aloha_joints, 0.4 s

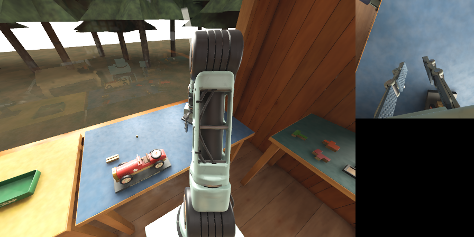R joints 27 26 -3 108 2 46 14, 438 -225 114, 0 0 -100, 70 71 0, 42. Torso joints 330. Base. Camera -5 96 676, 68 -34 -65, -45 -89 0
[0.464, 0.461, -0.051, 1.879, 0.036, 0.804, 0.243, 0.30, 0.330, 0.000, 0.000, 0.000]

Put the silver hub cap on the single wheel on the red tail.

[0.596, 0.660, -0.066, 1.632, 0.054, 0.843, 0.098, 0.30, 0.331, 0.000, 0.000, 0.000]
